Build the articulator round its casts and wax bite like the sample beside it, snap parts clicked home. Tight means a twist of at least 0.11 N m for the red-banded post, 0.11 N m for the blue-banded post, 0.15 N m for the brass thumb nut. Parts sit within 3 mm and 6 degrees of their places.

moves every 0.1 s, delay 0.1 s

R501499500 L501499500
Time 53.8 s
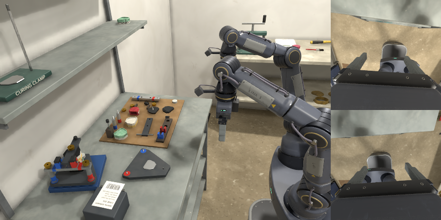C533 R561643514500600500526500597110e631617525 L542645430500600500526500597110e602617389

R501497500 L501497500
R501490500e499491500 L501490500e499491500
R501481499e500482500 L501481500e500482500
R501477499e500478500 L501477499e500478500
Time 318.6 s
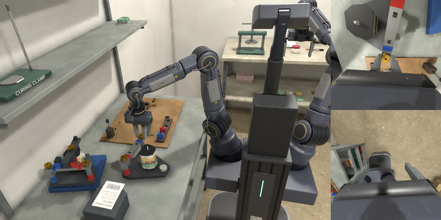C533 R658631559500600500597500474110e669605489 L461680472500600500405500530024e533601493

L500500499500501500500
L500500499500517500500
L500500499500540500500
L500500499499553500500e505500481
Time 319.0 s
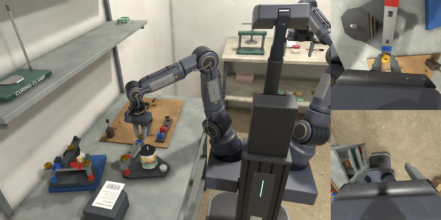C533 R658631559500600500597500474110e669605489 L461680472500600501411500547024e533601492

L500500499499556500500
L500500499500557500500
L500500499500557500500
L500500499500557500500
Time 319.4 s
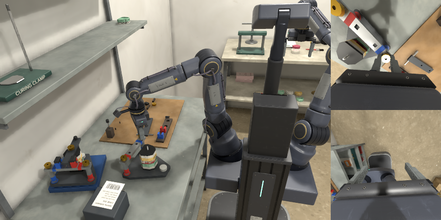C533 R658631559500600500597500474110e669605489 L461680472500600500475500597024e535602483

L500500499500557500500
L500500499500558501500
L500500499500557501500
L500500499500556500500
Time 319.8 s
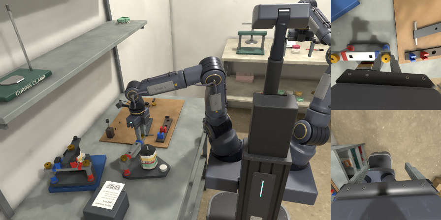C533 R658631559500600500597500474110e669605489 L461680472500600500557500582024e537605469

L500500499500555500500
L500500499500557501500
L500500499500558501500
L500500499500555500500
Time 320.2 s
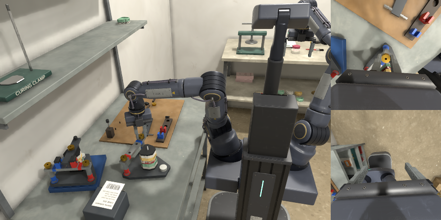C533 R658631559500600500597500474110e669605489 L461680472500600500599500511024e536612453

L500500499500555500500
L500500499500545501500
L500500499500530500500
L500500499500521500500
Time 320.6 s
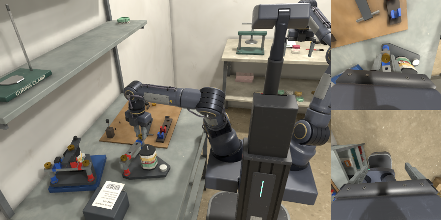C533 R658631559500600500597500474110e669605489 L461680472500600500582500443024e532621441

L500500499501518500500
L500500499500518500500
L500500499500518500500
L500500499500518501500
